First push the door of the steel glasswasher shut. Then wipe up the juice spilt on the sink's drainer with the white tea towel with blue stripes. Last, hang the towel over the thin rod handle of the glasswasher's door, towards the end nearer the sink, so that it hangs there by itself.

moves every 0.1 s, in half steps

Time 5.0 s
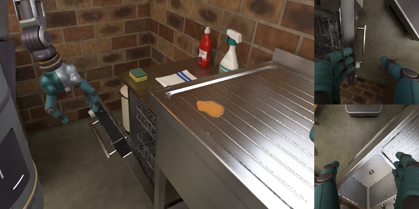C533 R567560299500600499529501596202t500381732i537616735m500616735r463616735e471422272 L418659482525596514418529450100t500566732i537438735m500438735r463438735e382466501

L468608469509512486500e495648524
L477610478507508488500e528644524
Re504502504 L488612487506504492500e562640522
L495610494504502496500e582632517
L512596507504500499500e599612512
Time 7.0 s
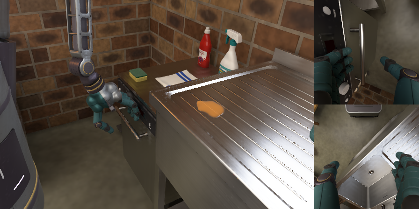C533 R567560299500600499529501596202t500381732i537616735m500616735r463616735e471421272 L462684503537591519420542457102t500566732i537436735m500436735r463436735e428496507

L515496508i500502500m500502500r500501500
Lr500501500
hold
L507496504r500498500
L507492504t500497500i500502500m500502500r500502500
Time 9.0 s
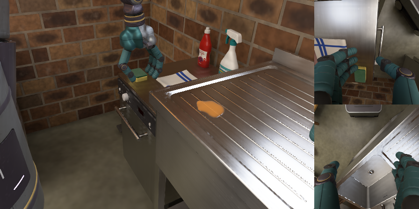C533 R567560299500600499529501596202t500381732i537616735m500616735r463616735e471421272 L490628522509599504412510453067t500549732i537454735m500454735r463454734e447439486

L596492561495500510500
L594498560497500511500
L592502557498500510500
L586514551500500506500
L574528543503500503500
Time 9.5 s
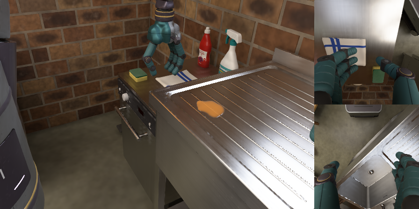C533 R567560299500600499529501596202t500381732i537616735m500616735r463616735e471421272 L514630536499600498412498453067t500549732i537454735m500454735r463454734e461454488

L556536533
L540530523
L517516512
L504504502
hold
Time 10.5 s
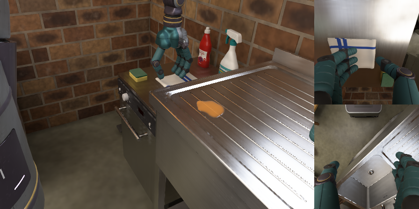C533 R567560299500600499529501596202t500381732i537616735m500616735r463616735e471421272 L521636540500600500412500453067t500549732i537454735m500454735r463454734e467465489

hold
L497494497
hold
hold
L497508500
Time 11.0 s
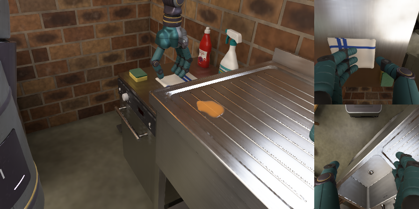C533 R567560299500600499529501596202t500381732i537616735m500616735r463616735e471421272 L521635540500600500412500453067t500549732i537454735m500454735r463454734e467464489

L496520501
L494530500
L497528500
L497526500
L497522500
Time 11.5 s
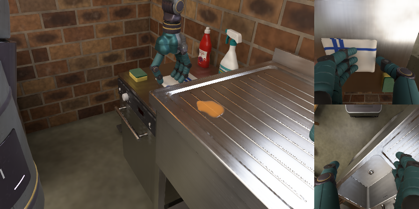C533 R567560299500600499529501596202t500381732i537616735m500616735r463616735e471421272 L521644541500600500412499453067t500549732i537454735m500454735r463454734e468471490

L496512498
hold
hold
Lm500499500
Lt500498500i500502500m500502500r500502500
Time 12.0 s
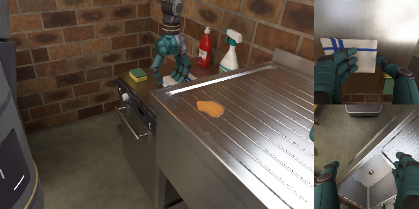C533 R567560299500600499529501596202t500381732i537616735m500616735r463616735e471421272 L521644541500600501412501453067t500549732i537454734m500454734r463454734e468472490

Lt500495500i500504500m500504500r500504500
Li500504500m500504500r500504500
Lt500495500i500504500m500504500r500504500
Lt500495500i500504500m500504500r500504500
Lt500495500i500504500m500504500r500504500
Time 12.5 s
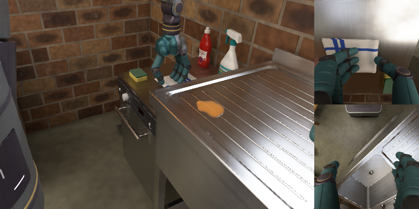C533 R567560299500600499529501596202t500381732i537616735m500616735r463616735e471421272 L521645541501600501412501453055t500542732i537459734m500460734r463460734e468472490

Lt500495500i500504500m500504500r500504500
Lt500496500i500504500m500504500r500504500
Lt500496500i500504500m500504500r500504500
Lt500496500i500504500m500504500r500504500
Lt500496501i500504501m500504501r500504501
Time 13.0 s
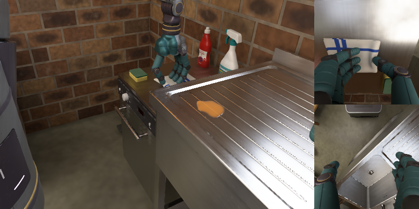C533 R567560299500600499529501596202t500381732i537616735m500616735r463616735e471421272 L521645541500600500412501453043t500536732i537465734m500465734r463465734e468472490

Lt500496501i500504501r500504501
Lt500495500i500504500m500504500r500504500
Lt500494500i500505500m500505500r500505500
Lt500494500i500505500m500505500r500505500
Lt500494500i500505500m500505500r500505500
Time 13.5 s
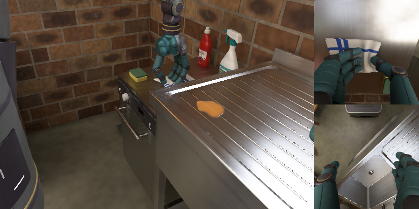C533 R567560299500600499529501596202t500381732i537616735m500616735r463616735e471421272 L521644541500600501412501453030t500529732i537472734m500472734r463472735e468472490

Lt500494499i500505500m500505500r500505500
Lt500494499i500505500m500505500r500505500
Lt500494499i500504500m500504500r500505500
Lt500495500i500504500m500504500r500505500
Lt500496500i500504500m500504500r500505500
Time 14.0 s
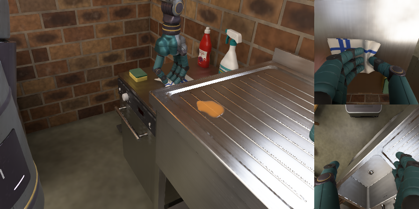C533 R567560299500600499529501596202t500381732i537616735m500616735r463616735e471421272 L521644541500600500412500453016t500522732i537478734m500478734r463479734e468472490

Lt500496500i500504500m500504500r500505500
Lt500495500i500504500m500504500r500505500
Li500504500m500504500r500504500
Lt500495500i500504500m500504500r500505500
Lt500495500i500504500m500504500r500505500
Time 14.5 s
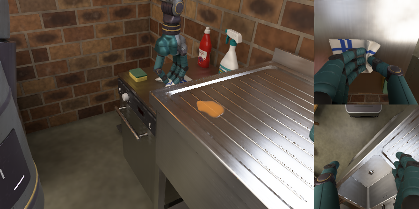C533 R567560299500600499529501596202t500381732i537616735m500616735r463616735e471421272 L521644541500600500412500453006t500517732i537484734m500483734r463486734e468472490

Lt500495500i500504500m500505500r500505500
Lt500494499i500504500m500505500r500505500
Lt500498499i500504500m500501500r500505500
Lt500499499i500504500r500505500
Li500504500r500505500
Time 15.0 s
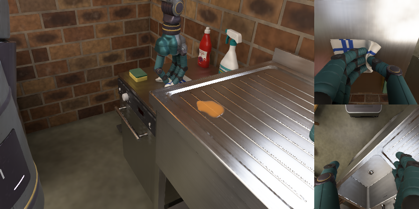C533 R567560299500600499529501596202t500381732i537616735m500616735r463616735e471421272 L521644541500600500412500453004t500516733i537489734m500484735r463492735e468472490

Li500505500
Li500505500
Lt500494498i500502499m500503499r500503499
Lt500484493i500505497m500508497r500508496
Lt500476488i500510495m500513495r500512494
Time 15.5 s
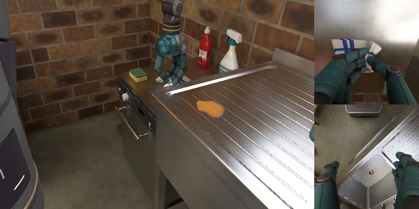C533 R567560299500600499529501596202t500381732i537616735m500616735r463616735e471421272 L521644541500600500412500453002t500514732i537495733m500483735r463498733e468472490

Lt500474487i500511495m500515494r500512494
hold
Li500504498
Lr500503499
hold
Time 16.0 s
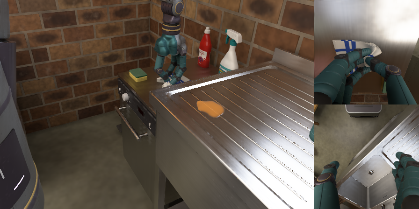C533 R567560299500600499529501596202t500381732i537616735m500616735r463616735e471421272 L521644541500600500412500453001t500510730i537503729m500481735r463506729e468472490

hold
L501476499
L504452499
L507430502m500519493
L507418502m500520493
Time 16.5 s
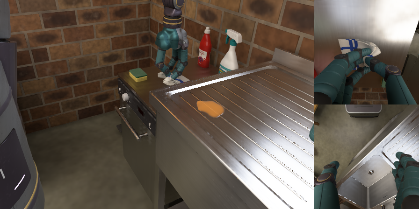C533 R567560299500600499529501596202t500381732i537616735m500616735r463616735e471421272 L522635541500600501412501453000t500508730i537503729m500479736r463507729e467466489

L507408499
L509400497
L510390496
L510384496
L513380491
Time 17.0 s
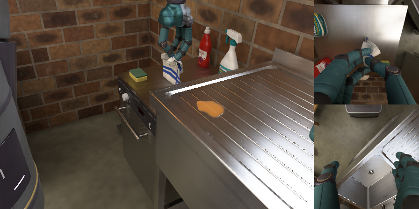C533 R567560299499600499529501596202t500381732i537616735m500616735r463616735e471421272 L525608540501600501412501453000t500507729i537503729m500479736r463507729e464447483

L516382482
L526388470
L535396456
L543410441e508460468
L549420429
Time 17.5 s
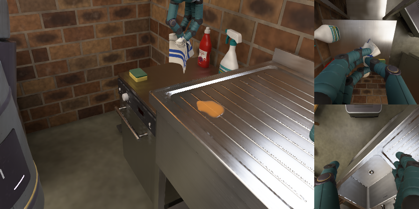C533 R567560299500600499529501596202t500381732i537616735m500616735r463616735e471421272 L533583530501600501412501453000t500507729i537503729m500479736r463507729e462430473

L552432421
L557438414
L558444410
L558446410
L558452410
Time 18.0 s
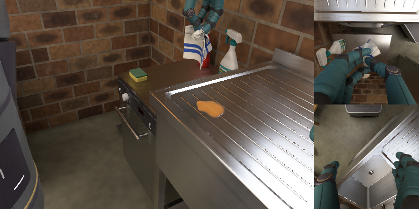C533 R567560299500600499529501596202t500381732i537616735m500616735r463616735e471421272 L549568508500600501412501453000t500507729i537503729m500479736r463507729e465420462

L558460407
L558468404
L558476401
L557484400e533508480
L557492400
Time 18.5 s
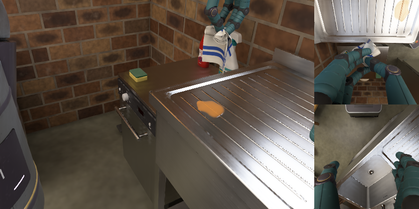C533 R567560299500600499529501596202t500381732i537616735m500616735r463616735e471421272 L564563483500600501412500453000t500507729i537503729m500479736r463507729e472417454

L556500401499502499500
L556502399
L556504399
L556504399
L553504401
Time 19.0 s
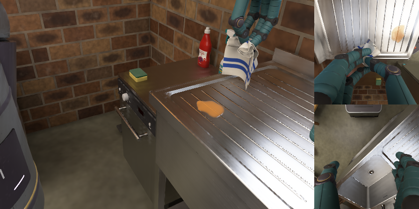C533 R567560299500600499529501596202t500381732i537616735m500616735r463616735e471421272 L579565457499600500412500453000t500507729i537503729m500479736r463507729e482420446

L551504405
L542502422
L529502443
L512498472
R497496500 L502496490
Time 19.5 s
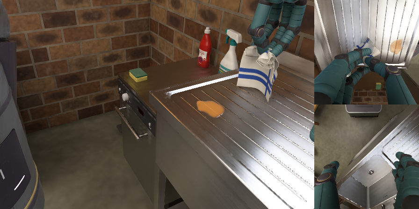C533 R567560299500600499529501596202t500381732i537616735m500616735r463616735e471421272 L588566442499600501412500453000t500507729i537503729m500479736r463507729e490424439

hold
hold
hold
hold
R497496497 L497494497
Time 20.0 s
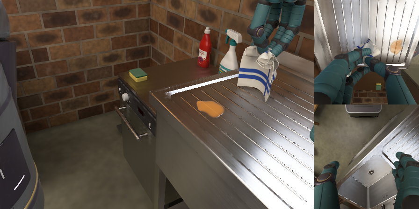C533 R567560299500600499529501596202t500381732i537616735m500616735r463616735e471421272 L588566442500600500412500453000t500507729i537503729m500479736r463507729e490423439

R496496498
hold
L497494500
hold
hold
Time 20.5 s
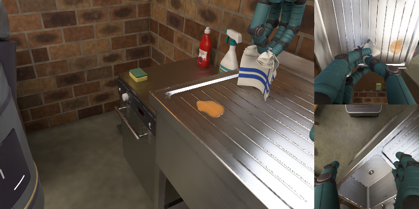C533 R567560299500600499529501596202t500381732i537616735m500616735r463616735e471421272 L588566442500600500412500453000t500507729i537503729m500479736r463507729e489423439

hold
hold
hold
hold
hold
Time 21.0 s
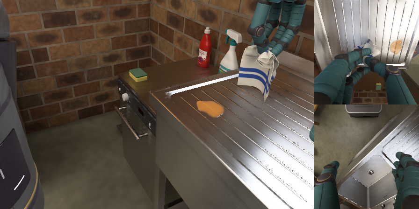C533 R567560299500600499529501596202t500381732i537616735m500616735r463616735e471421272 L588566442500600500412500453000t500507729i537503729m500479736r463507729e489423439

hold
hold
L494498497
L483514491
L468534483
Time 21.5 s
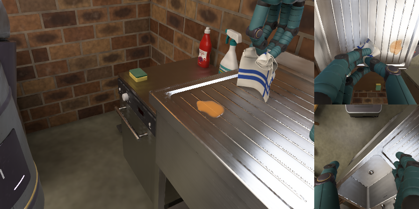C533 R567560299500600499529501596202t500381732i537616735m500616735r463616735e471421272 L586568441500600500412500453000t500507729i537503729m500479736r463507729e489423439

L448556474
L439570470e503508506
L432576468
L432576468
L436572467
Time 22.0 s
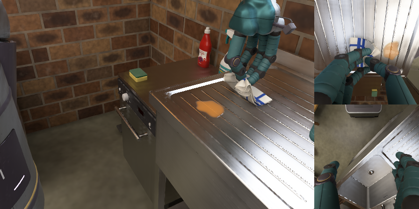C533 R567560299500600499529501596202t500381732i537616735m500616735r463616735e471421272 L571588434501600500412501453000t500507729i537503729m500479736r463507729e489423440

L442568470
L448556477
L453544481
L446524477
L434508471
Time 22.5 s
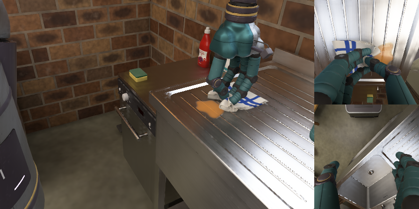C533 R567560299500600499529501596202t500381732i537616735m500616735r463616735e471421272 L558600428501600500412501453000t500507729i537503729m500479736r463507729e491424438

L425500466
L425502464
L426500465
L426500465e493486490
L425500464
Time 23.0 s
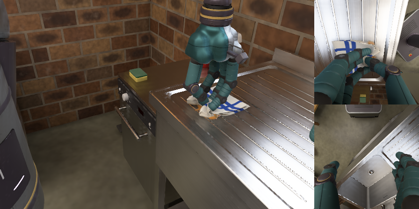C533 R567560299499600499529501596202t500381732i537616735m500616735r463616735e471421272 L540600419502600500412502453000t500507729i537503729m500479736r463507729e486416433

L431500461
L457500445
L492500436
L534500454
L566500485
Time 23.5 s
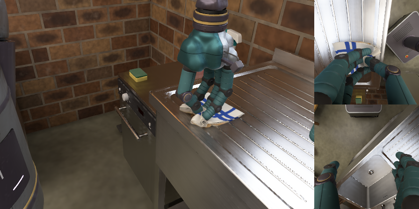C533 R567560299500600499529501596202t500381732i537616735m500616735r463616735e471421272 L537600408501600501412501453000t500507729i537503729m500479736r463507729e488413425

L582500517
L584500537
R497496500 L582502544
L579500546
L560500556e516540537
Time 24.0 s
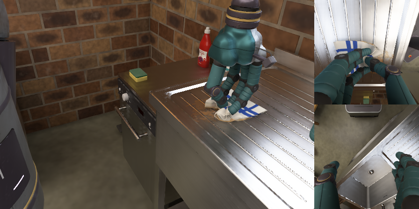C533 R567560299500600499529501596202t500381732i537616735m500616735r463616735e471421272 L557600417499600500411499454000t500507729i537504729m500479736r463507729e493422431

L532500560
L482502539
L440500507
L416500477
R496496496 L412500462
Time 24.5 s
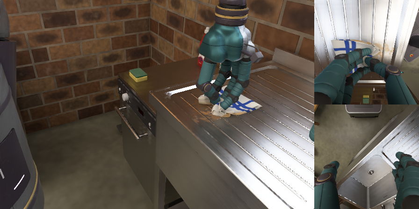C533 R567560299500600499529501596202t500381732i537616735m500616735r463616735e471421272 L549600421501600500412501453000t500507729i537503729m500479736r463507729e489420435

L414500455
L417500455
L426500462
L443500471
R497496500 L467498485
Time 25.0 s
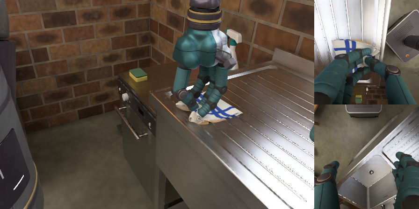C533 R567560299500600499529501596202t500381732i537616735m500616735r463616735e471421272 L531600411502600500412502453000t500507729i537504729m500479736r463507729e486412426

L486500494
hold
hold
hold
L509500478
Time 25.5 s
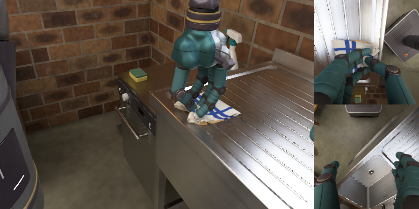C533 R567560299500600499529501596202t500381732i537616735m500616735r463616735e471421272 L531600411501600500412501453000t500507729i537504729m500479736r463507729e486412426

L525500460e524520491
L553500469
L575502498
L584500523
L584500540
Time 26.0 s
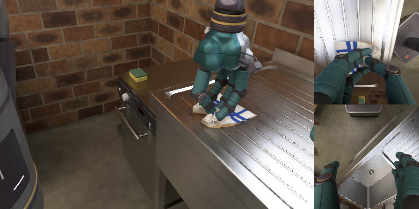C533 R567560299500600499529501596202t500381732i537616735m500616735r463616735e471421272 L547600409499600501412500453000t500507729i537504729m500479736r463508729e491417427

L582502547
L576500552
L546500564
L509502574
L464500561
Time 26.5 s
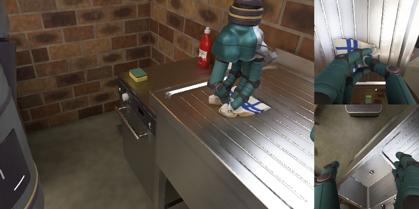C533 R567560299500600499529501596202t500381732i537616735m500616735r463616735e471421272 L558600424499600500411499454000t500507729i537504729m500479736r463508729e493424435

L432500536
L415500500
L412500470e485476487
L414500455
L417500452
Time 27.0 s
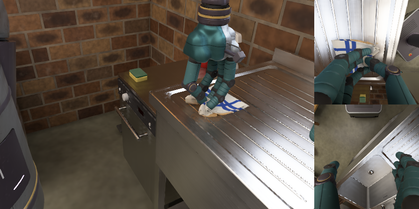C533 R567560299499600499529501596202t500381732i537616735m500616735r463616735e471421272 L538600421502600500412502453000t500507729i537504729m500479736r463508729e485416434

L435500443
L462500437
L513500449
L553500475
L580500507
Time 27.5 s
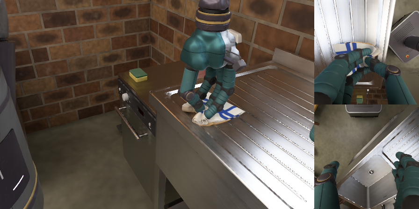C533 R567560299500600499529501596202t500381732i537616735m500616735r463616735e471421272 L539600410501600501412501453000t500507729i537504729m500479736r463508729e488414426

L582500532
L583500545
L578500548e523546539
L558500556
L526502557
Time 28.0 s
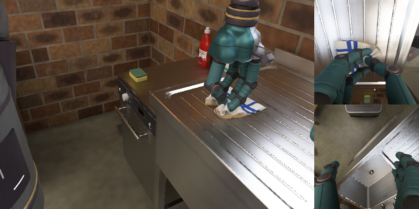C533 R567560299500600499529501596202t500381732i537616735m500616735r463616735e471421272 L557600422499600500412499453000t500507729i537504729m500479736r463508729e492423434

L476500530
L435500495
L413500469
L411500457
L412500453
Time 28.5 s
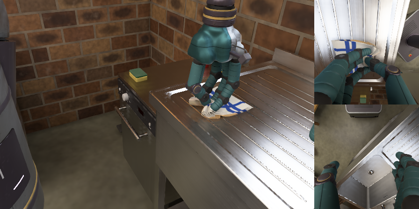C533 R567560299500600499529501596202t500381732i537616735m500616735r463616735e471421272 L541600418502600500412502453000t500507729i537504729m500479736r463508729e487416433

L422500455
L463500461
L511500471
L552500497e526536519
L576500525
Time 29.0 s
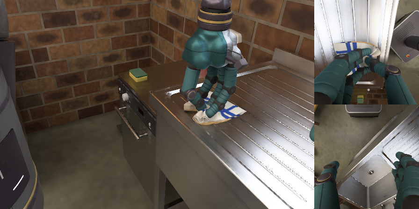C533 R567560299500600499529501596202t500381732i537616735m500616735r463616735e471421273 L540600413501600501412501453000t500507729i537504729m500479736r463508729e488414428

L582500544
R497496500 L583500548
L582500547
L582500544
L570500536
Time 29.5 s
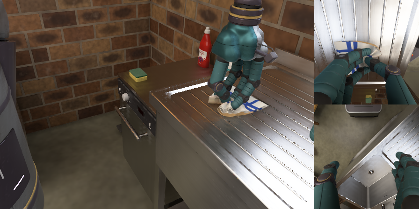C533 R567560299500600499529501596202t500381732i537616735m500616735r463616735e471421272 L561600423499600500412499453000t500507729i537504729m500479736r463508729e493424436

L553502530
L529500517
hold
L501500501
hold
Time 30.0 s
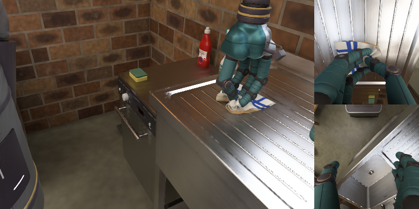C533 R567560299500600499529501596202t500381732i537616735m500616735r463616735e471421272 L566600426500600500412500453000t500507729i537504729m500479736r463508729e495428437

hold
L494500479
L486502456
L469502438
L453502438
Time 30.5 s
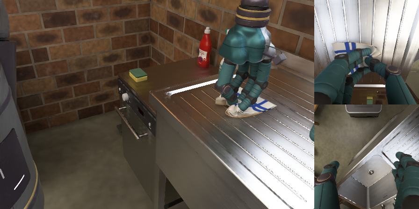C533 R567560299500600499529501596202t500381732i537616735m500616735r463616735e471421272 L563600418501600500412501453000t500507729i537504729m500478736r463508729e495425433

L438502446
L429502454e493486487
L426502462
L426500462
L426500462
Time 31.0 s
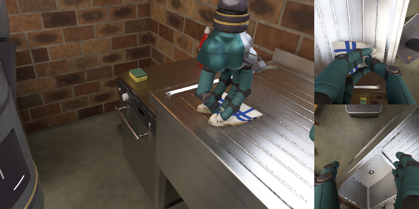C533 R567560299500600499529501596202t500381732i537616735m500616735r463616735e471421272 L546600407502600500412502453000t500507729i537504729m500478736r463508729e491418427

L428500464
L430502484
L432502506
L451500538
L475500559
